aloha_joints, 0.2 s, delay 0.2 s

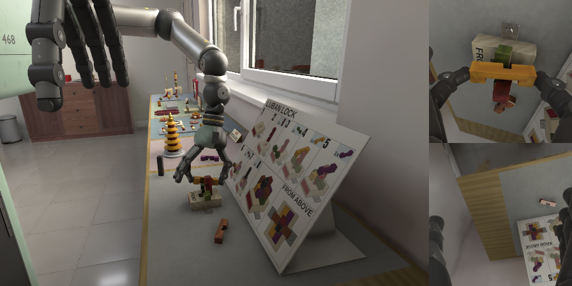R joints 157 62 -129 138 -84 35 68, 352 -301 369, 1 1 -100, 0 100 1, 126, tips 0 -75 145, 23 74 147, 0 74 147, -23 74 147. L joints 89 23 -115 90 -54 14 -12, 491 49 69, -18 -27 -95, 97 13 -22, 67, tips 0 45 145, 23 -78 145, 0 -39 146, -23 -77 145. Torso joints 723. Base. Camera 471 -603 396, 7 94 -33, 100 -8 -3
[1.549, 0.408, -2.001, 1.576, -0.950, 0.251, -0.218, 0.53, 0.000, 0.045, 0.145, 0.023, -0.078, 0.145, 0.000, -0.039, 0.146, -0.023, -0.077, 0.145, 2.735, 1.076, -2.254, 2.416, -1.464, 0.603, 1.194, 1.00, 0.000, -0.075, 0.145, 0.023, 0.074, 0.147, 0.000, 0.074, 0.147, -0.023, 0.074, 0.147, 0.723, 0.000, 0.000, 0.000]

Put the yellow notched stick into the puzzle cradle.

[1.552, 0.375, -2.023, 1.547, -0.932, 0.281, -0.208, 0.41, 0.000, 0.038, 0.144, 0.023, -0.078, 0.145, 0.000, -0.029, 0.145, -0.023, -0.077, 0.145, 2.736, 1.075, -2.253, 2.416, -1.464, 0.605, 1.194, 1.00, 0.000, -0.075, 0.145, 0.023, 0.074, 0.147, 0.000, 0.074, 0.147, -0.023, 0.074, 0.147, 0.722, 0.000, 0.000, 0.000]
